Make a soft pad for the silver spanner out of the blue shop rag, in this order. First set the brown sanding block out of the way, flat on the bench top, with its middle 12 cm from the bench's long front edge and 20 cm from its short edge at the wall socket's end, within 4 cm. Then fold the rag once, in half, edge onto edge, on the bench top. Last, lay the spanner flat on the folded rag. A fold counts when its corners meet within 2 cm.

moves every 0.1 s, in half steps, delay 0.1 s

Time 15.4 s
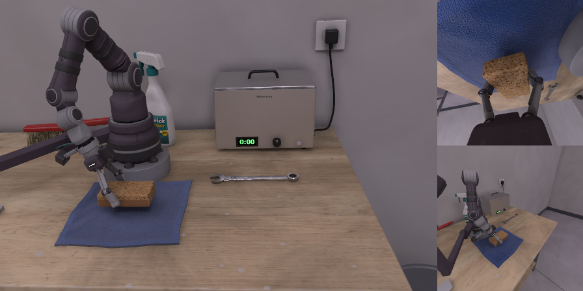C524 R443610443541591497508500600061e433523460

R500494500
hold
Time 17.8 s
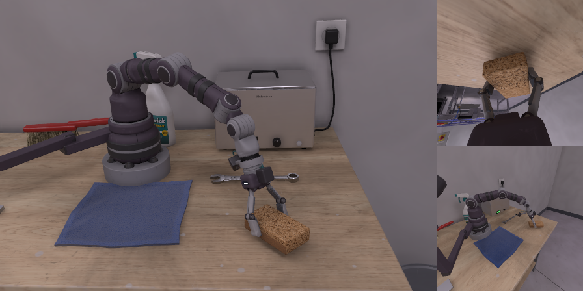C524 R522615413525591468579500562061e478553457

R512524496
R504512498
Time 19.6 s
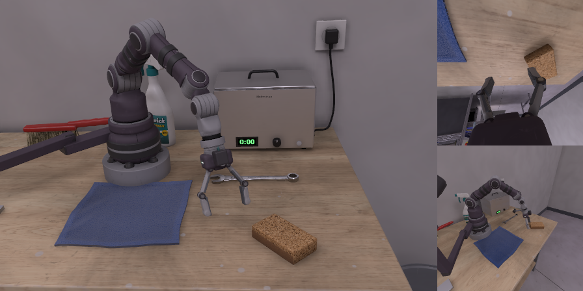C524 R492603417514595473596494526053e462530457

R360494511520554500500
R360496511520554500500
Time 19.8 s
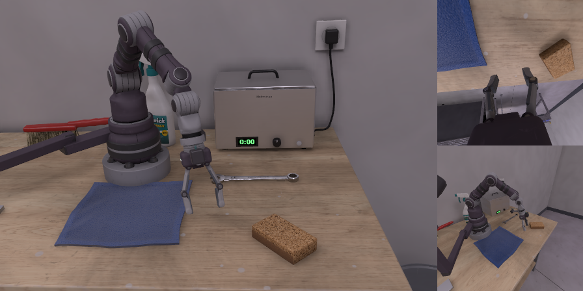C524 R482603418510597476599493512044e457527458

R360500511520554500500
R360502513520554500500
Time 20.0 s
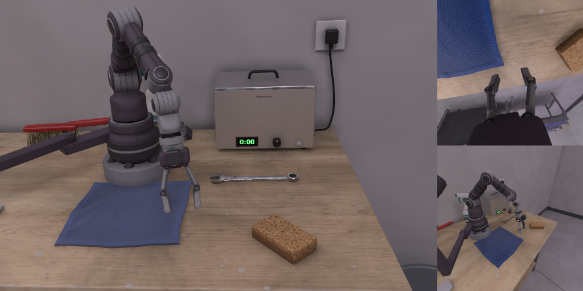C524 R474603418508597479600492502044e452524459

R362506513520552500500
R362508513520554500500
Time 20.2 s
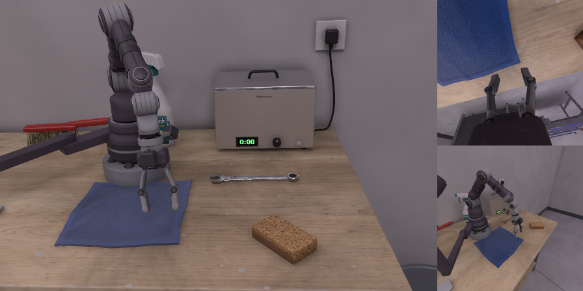C524 R463603419505598483599493488044e448523459

R364510511520552500500
R364514511518552500500
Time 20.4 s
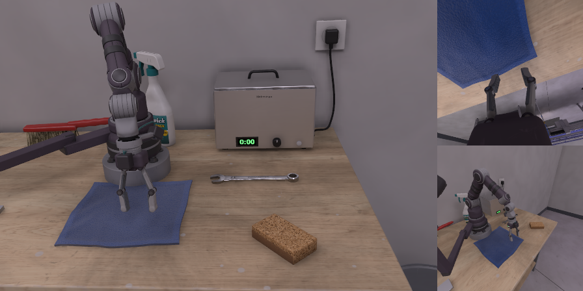C524 R453604419503599487596494474044e444523459

R364518513518552500500
R366522513518550502500
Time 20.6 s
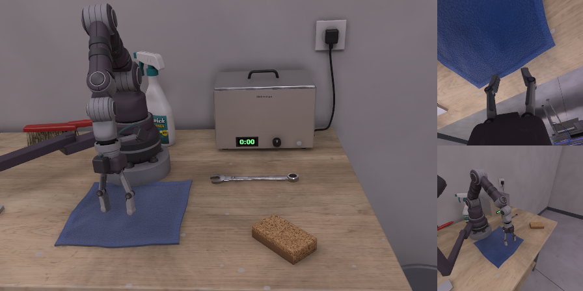C524 R443605420502600492592495461044e441524458

R374524513516546502500
R396522510512534502500
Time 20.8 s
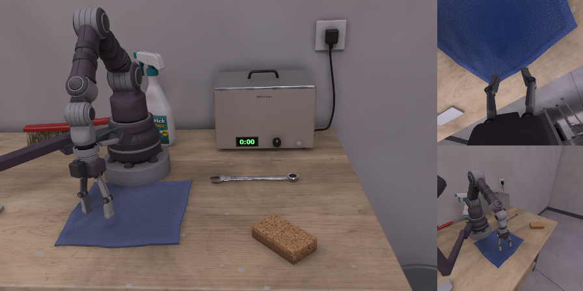C524 R433607421501600496586497449044e437526456

R420518508508524500500
R452512505
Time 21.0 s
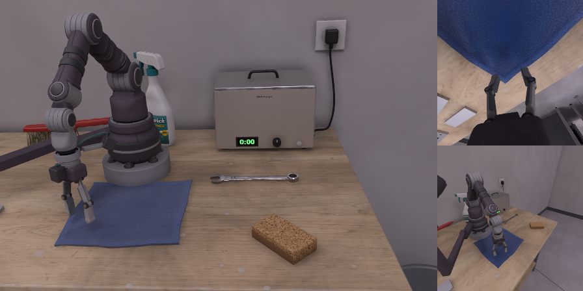C524 R425609422500600499581499442044e434528455

hold
hold
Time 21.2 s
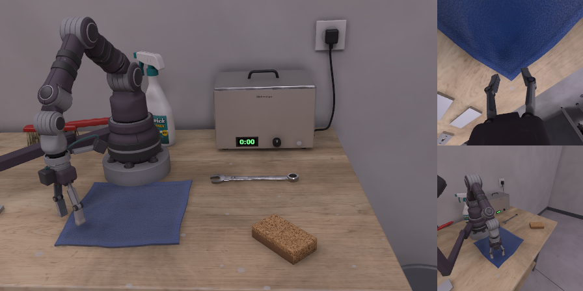C524 R423609422501600500580499441044e432529455

hold
hold
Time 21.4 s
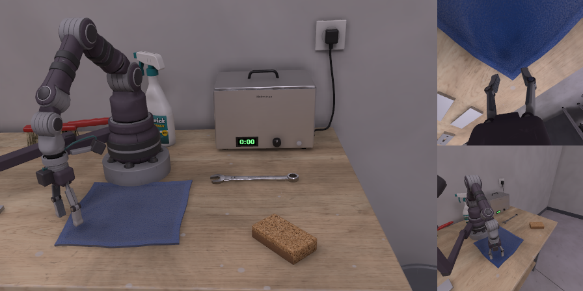C524 R422609422500600500580500440044e432529455

hold
R500508500
R498516500
R496532502
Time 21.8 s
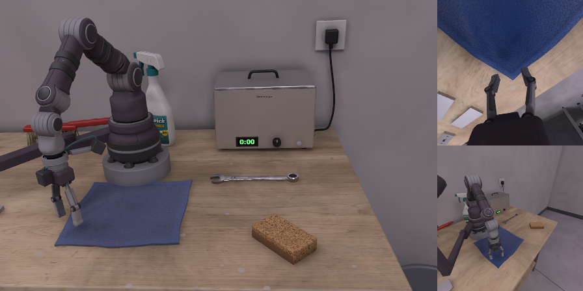C524 R423610422500600500580500440044e432529454

R496542502500502500500
R496546502
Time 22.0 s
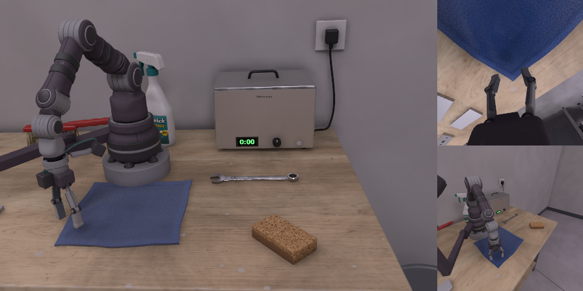C524 R422612422500600500580500440044e432531453

R498542502
R498530500
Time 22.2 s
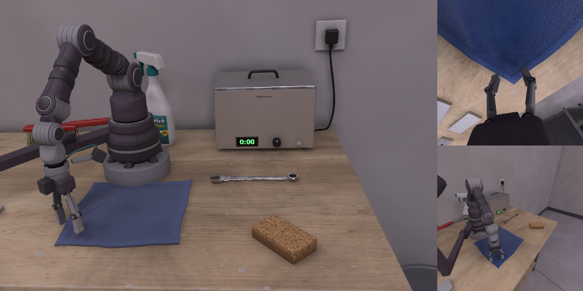C524 R422615422500600500580500440044e431533452

R500520500500500502492
R502510496
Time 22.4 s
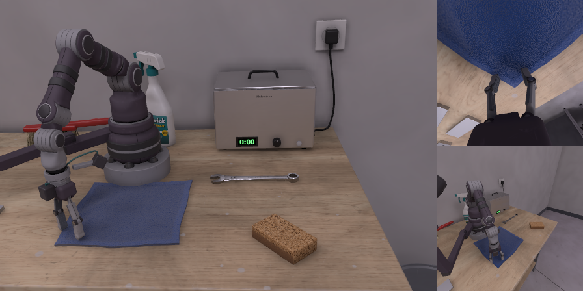C524 R422618422500600500580500440044e431534451

R504504496500500500490
R508502494500500500500
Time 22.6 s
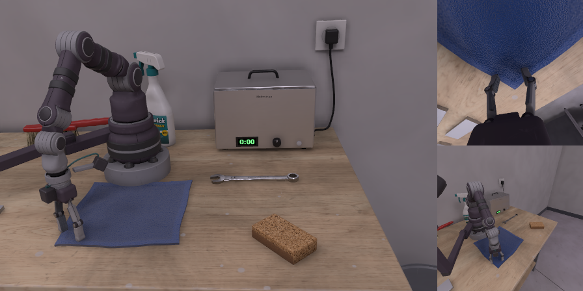C524 R422618422500600500580500440041e431534451

R510502494500500500490
R510502492500500500490
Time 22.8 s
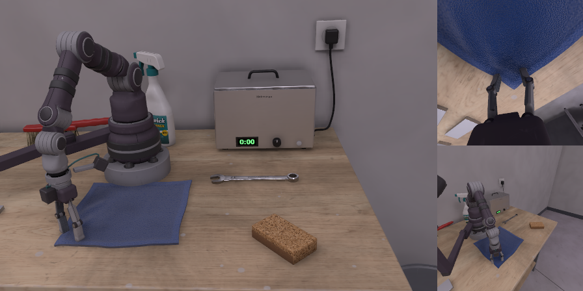C524 R422618421500600500580500440033e431534451

R510502492500500500490
R510502492500500500490
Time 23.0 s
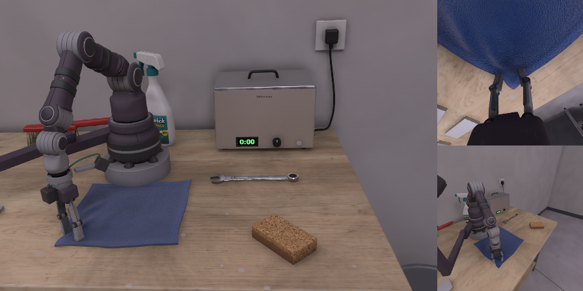C524 R423618421500600500580500440025e432534451

R510504494500500500490
R510504494500500500491
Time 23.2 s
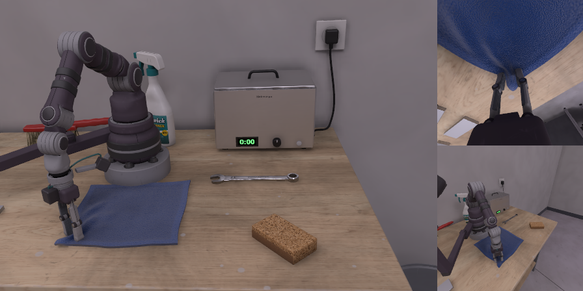C524 R424618420500600500580500440017e432534450

R510504494500500500493
R508504496500500500495
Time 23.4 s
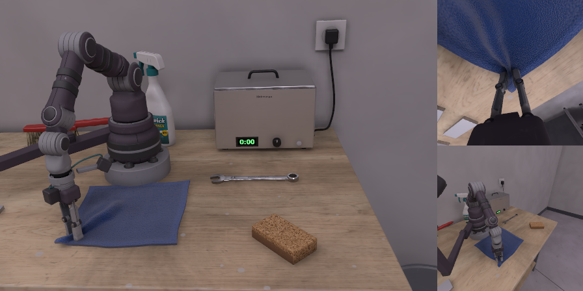C524 R424618420500600500580500440008e433535450

hold
R504504498
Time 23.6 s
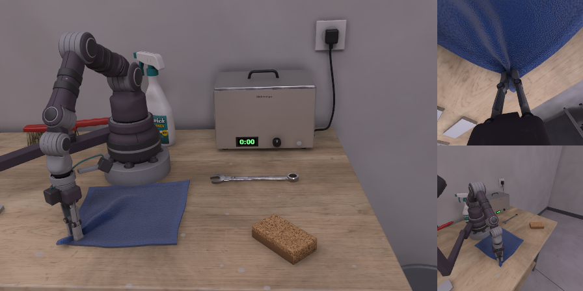C524 R425618419499600500580500439005e433535450

hold
hold
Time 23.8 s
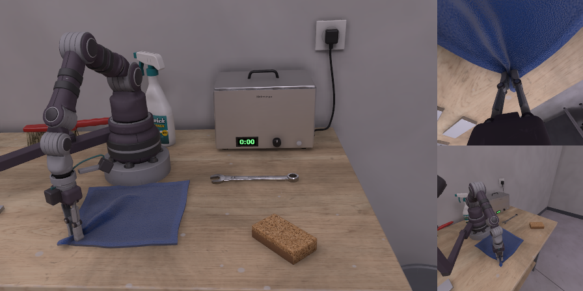C524 R425618419499600500580500439005e433535450

R502504500500498498490
hold
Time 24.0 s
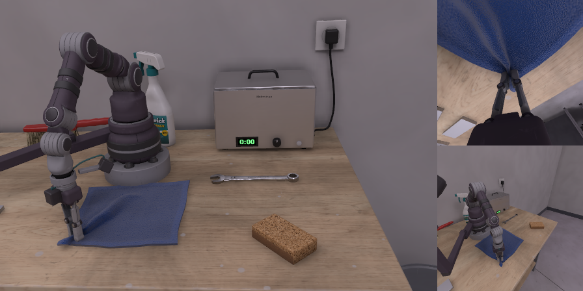C524 R425618419500600500580500440005e433535450

hold
hold
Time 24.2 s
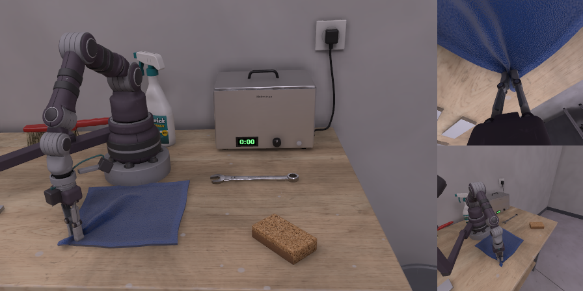C524 R425618419500600500580500440004e433535450

R504498500500494500500
R506490502500488500500
R512474504500474500500
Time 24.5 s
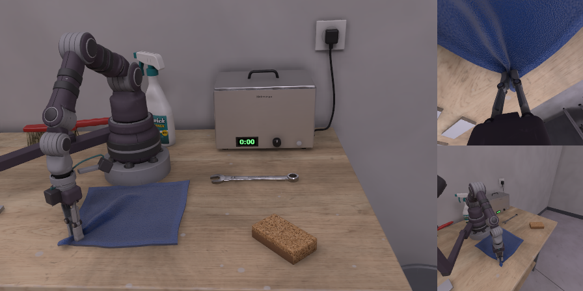C524 R425618419500600500581500442004e433534450

R520458504502464500500
R532444505500454500500
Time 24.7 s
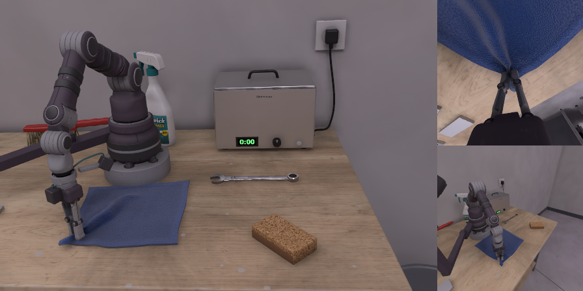C524 R426615420500600500585500448004e434533451

R544436503502448500500
R558434503500446500500
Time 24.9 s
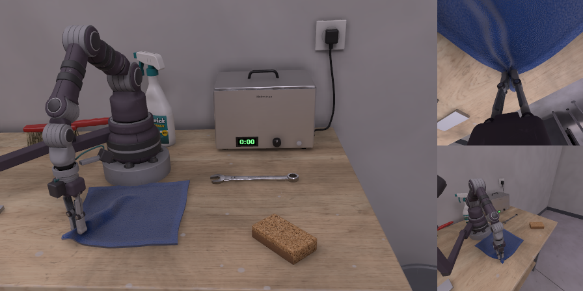C524 R428612420500600500590500456004e436529453

R568436501500444500500
R578444498500444500500
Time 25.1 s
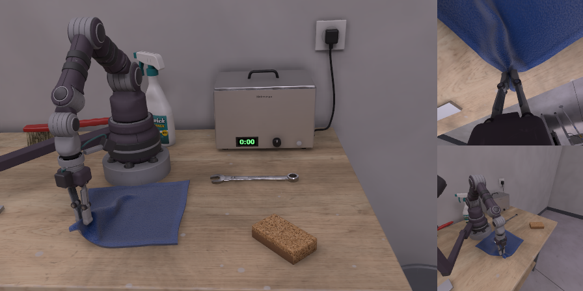C524 R433607420500600500595500469004e439526456

R584454496500444500500
R588472492502444500500
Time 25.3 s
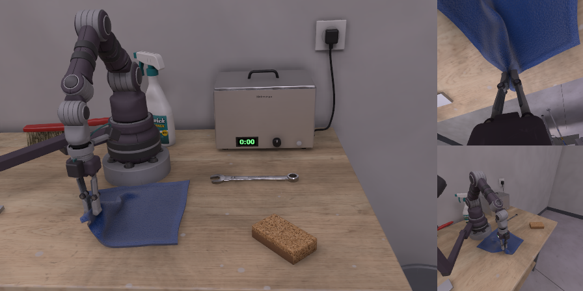C524 R438602420499600500599500483004e442524457

R588488488500444498500
R586510486500444498500
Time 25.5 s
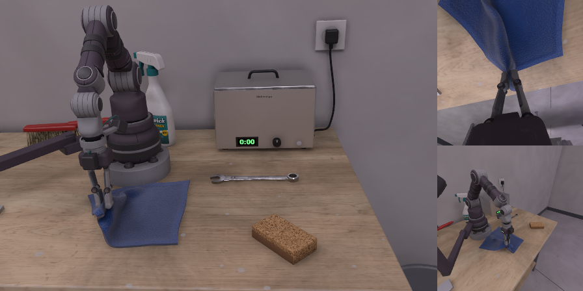C524 R445600420499600500600501498004e445524458

R580528484500444498500
R570544483500444500500
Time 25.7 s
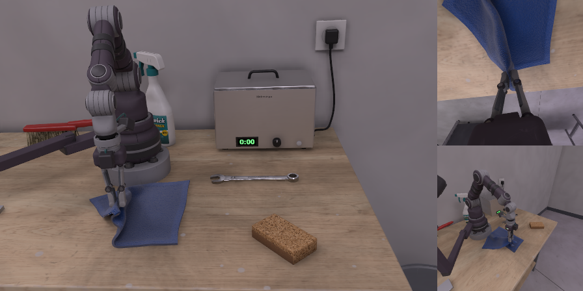C524 R452601419500600500599500513004e447525456

R560556481500446500500
R546562483500448500500
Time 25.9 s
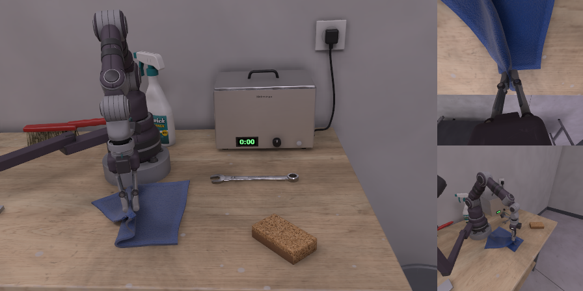C524 R457604417500600500596500527004e450528454

R534564485500452500500
R520556488500462500500
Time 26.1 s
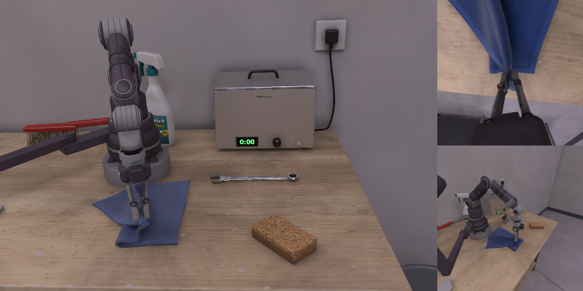C524 R461609416500600500592500540004e452532451

R510542492500472500526
R506526496500482500500
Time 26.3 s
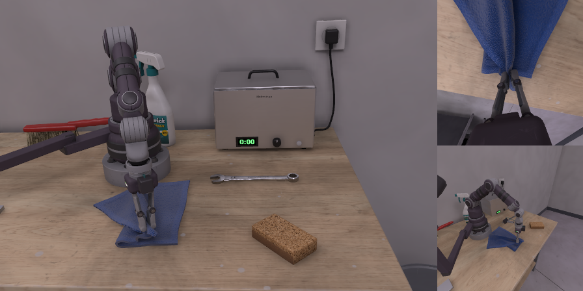C524 R463614415500600500586500550004e454535450

hold
hold
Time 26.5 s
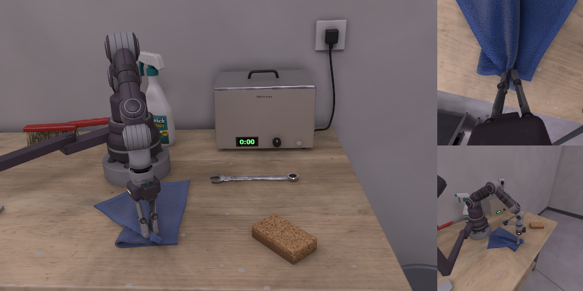C524 R463615415500600500585500553008e454536449

R500502498
hold
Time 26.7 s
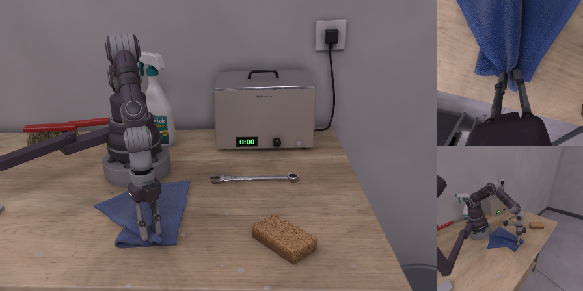C524 R463615415500600500584500554024e454536449

hold
hold
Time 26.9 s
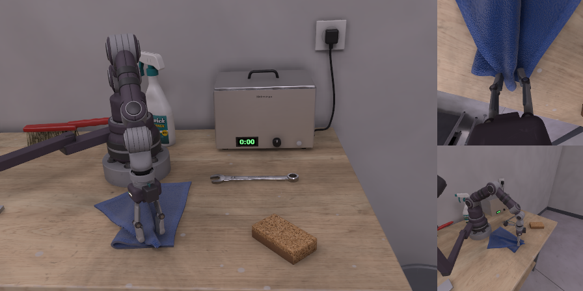C524 R463616415500600500584500554030e454536449

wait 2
R496486504500502500500
R492470508500504500514
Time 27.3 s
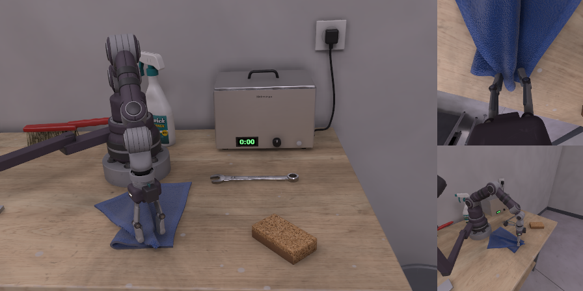C524 R463615415500600500584500554030e454536449

R482450522502514500500
R467438537506524500500
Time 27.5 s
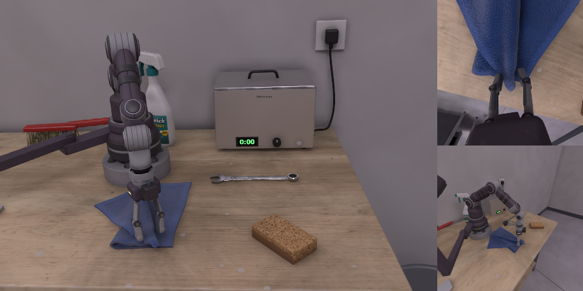C524 R462612416500600500585500552032e453534451

R453438555508534502500
R441448569510542502500
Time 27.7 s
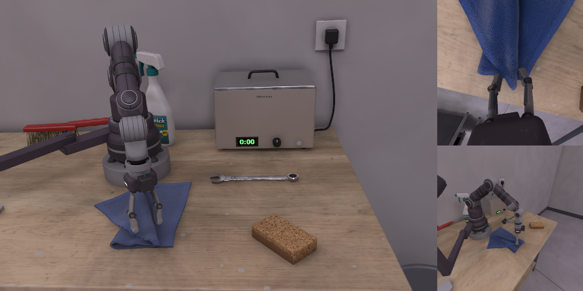C524 R460608418500600502588500548042e451529454

R430466581512548502500
R424482586512550502500
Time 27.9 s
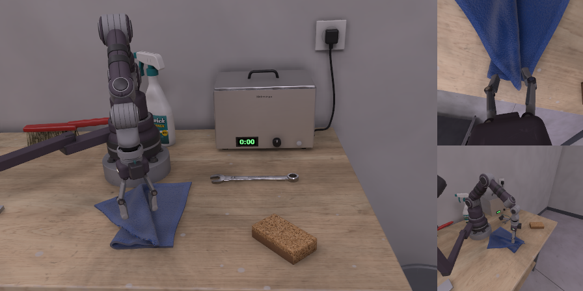C524 R455604423499600504593499538044e448525458

R422498590512552502500
R422510590514550502500
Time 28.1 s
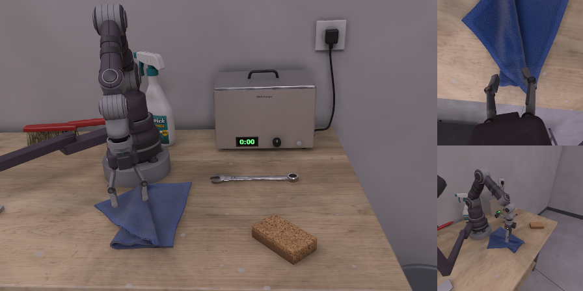C524 R449603429500600507597499525044e446522461

R426520588512548502500
R430528583512544502500e466494511
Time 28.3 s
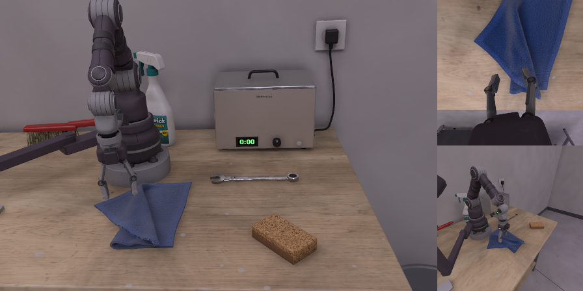C524 R443604436500600510599499512044e443520463

R443530569510536502500e468500503
R457528551508526502500
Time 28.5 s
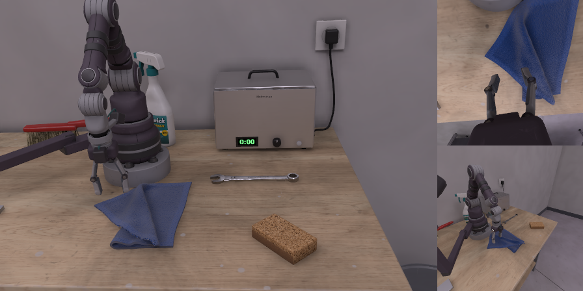C524 R438606442501599512600499501044e441520463

R473518531
R486510518
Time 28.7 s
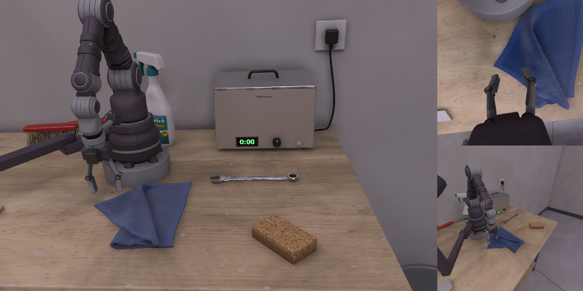C524 R435608446502599514600499494044e439520463

R494504508
hold
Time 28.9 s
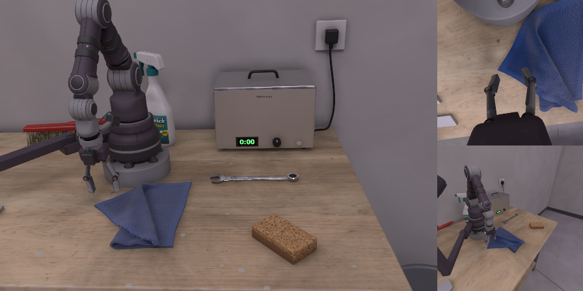C524 R433609447501599515600500492044e439520463

hold
hold
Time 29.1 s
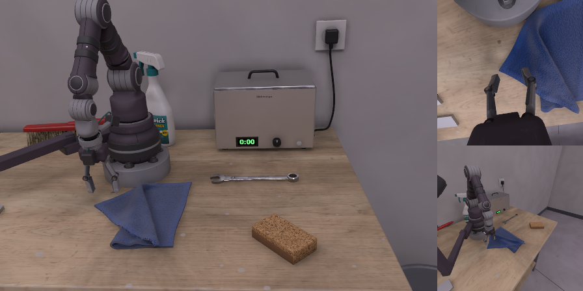C524 R433609447501599515600500492044e439520463

R500508500
R500516500
R500532502
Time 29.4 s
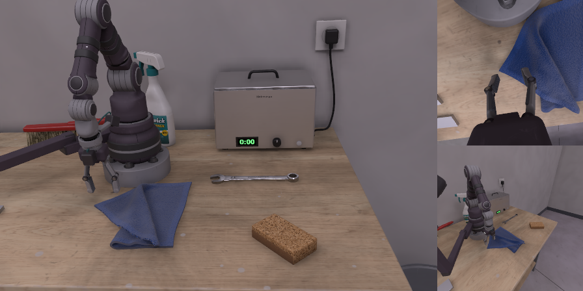C524 R433609447501599515600500492044e439521462

R500544502
R500548502502500500500
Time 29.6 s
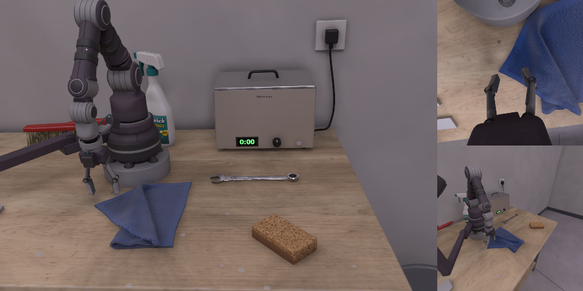C524 R433612447501599515600500492044e438522460

R500542502
R500532500
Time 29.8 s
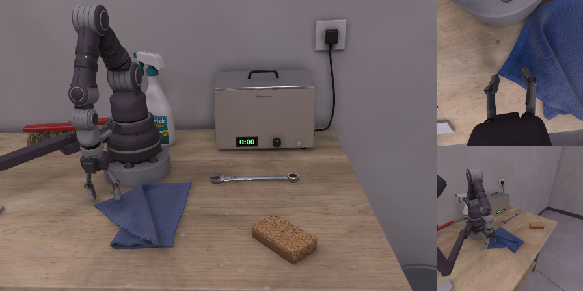C524 R433615447501599516600500492044e438525457

R500520500500500500491
R504510500
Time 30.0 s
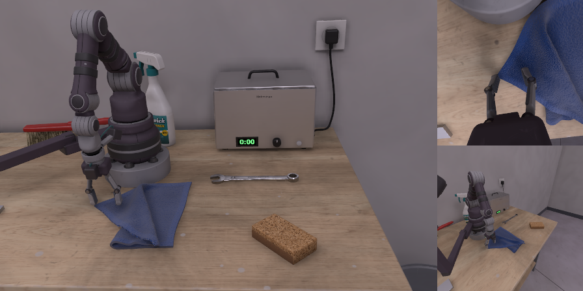C524 R433618448501599516600500492044e438527456

R506502498500500500490
R510500498
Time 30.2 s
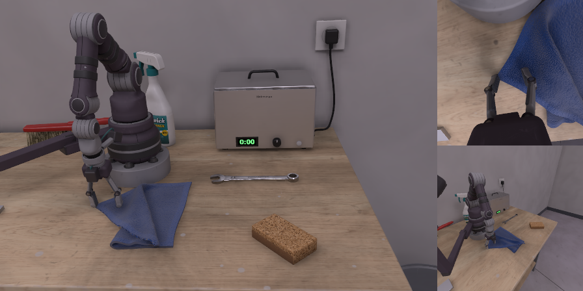C524 R434618448501599516600500492041e438527455

R512500498500500500490
R512502498500500500490
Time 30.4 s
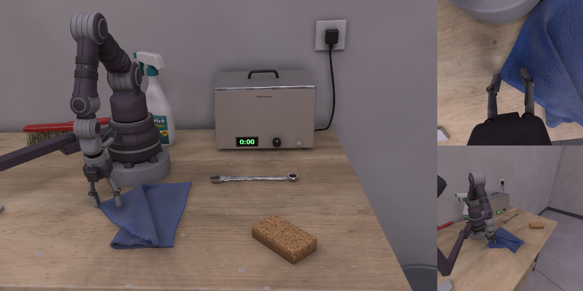C524 R434618447501599516600500492034e438526456

R512502498500500500490
R512502498500500500490
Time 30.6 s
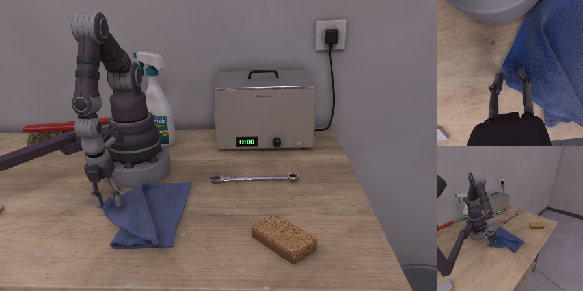C524 R435618447502599516600500492025e439526456

R512504500500500500490
R512504500500500500491
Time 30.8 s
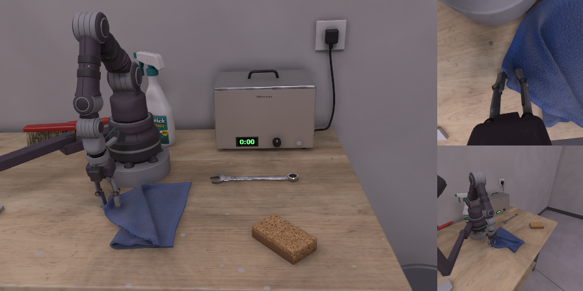C524 R436618447502599516600500492017e439526456

R512504500500500500493
R508504500500500500495
